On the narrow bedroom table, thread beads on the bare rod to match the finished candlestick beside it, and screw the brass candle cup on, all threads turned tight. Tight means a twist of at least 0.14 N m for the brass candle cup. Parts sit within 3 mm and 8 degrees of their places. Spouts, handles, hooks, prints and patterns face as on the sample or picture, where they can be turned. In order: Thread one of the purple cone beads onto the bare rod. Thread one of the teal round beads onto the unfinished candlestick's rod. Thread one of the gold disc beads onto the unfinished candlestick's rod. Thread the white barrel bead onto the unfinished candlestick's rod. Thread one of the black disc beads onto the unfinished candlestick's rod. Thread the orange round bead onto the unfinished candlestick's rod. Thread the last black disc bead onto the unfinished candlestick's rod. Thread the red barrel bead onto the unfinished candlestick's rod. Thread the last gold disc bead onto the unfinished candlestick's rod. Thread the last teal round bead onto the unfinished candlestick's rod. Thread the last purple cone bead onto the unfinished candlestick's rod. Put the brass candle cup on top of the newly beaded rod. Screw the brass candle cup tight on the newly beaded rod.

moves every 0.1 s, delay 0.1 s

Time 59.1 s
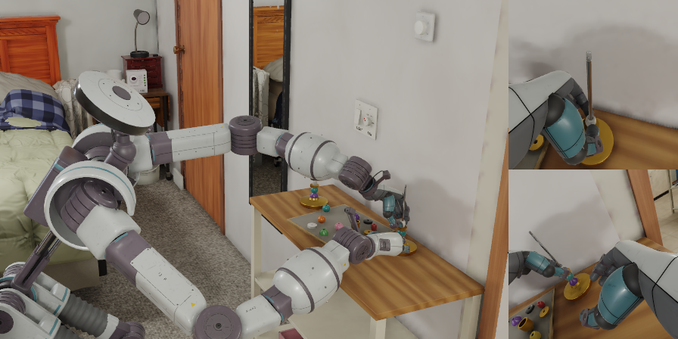C520 R600722694505550587600500495059t522519653i530598655m506598654e480731584 L623722725538586467443494418007t524462634i526424636m508445584e494667790

Lt500501500i500499500
Lt500504500i499497500
Lt500506500i499493500m500500503
Lt500504500m500500505
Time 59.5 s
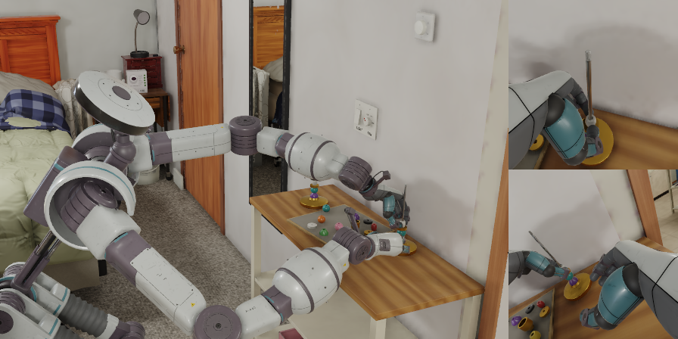C520 R600722694505550587600500495059t522519653i530598655m506598654e480731584 L623722725538586467443494418011t524464634i526421635m508445585e494667790

Li499495500m500500506
L498499501i500499500m500500505
L490493507
L481485516t500502500i500499500m500500502
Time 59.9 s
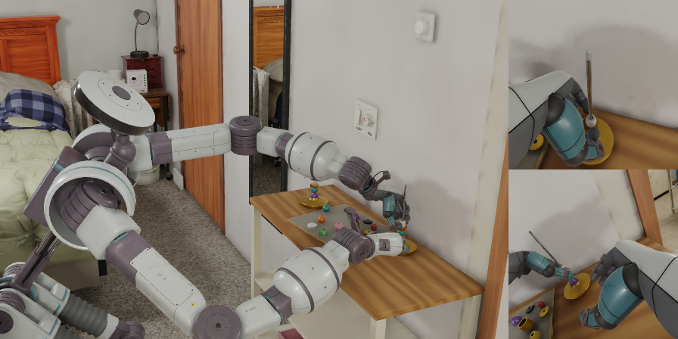C520 R600722694505550587600500495059t522519653i530598655m506598654e480731584 L622722725538586467443494418016t524467634i525416635m508446592e494666792

L473483529499499500500t500504500i500497500
L469487540499498500500e478489546
L471498548499497501500e475493547
L475506552499496502500e475501544
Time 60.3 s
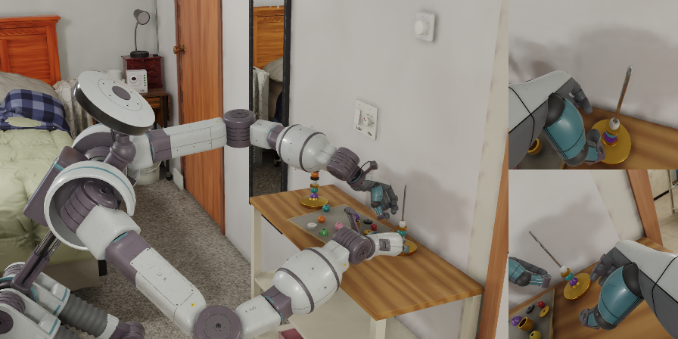C520 R600722694505550587600500495059t522519653i530598655m506598654e480731584 L611717738540586468445494417021t524471634i525413635m508446593e485663809

L478511554498495502500e474505542
L478512554498494502500e473506540
L478510554498495501500e472505538
L477509554499495501500e471505536
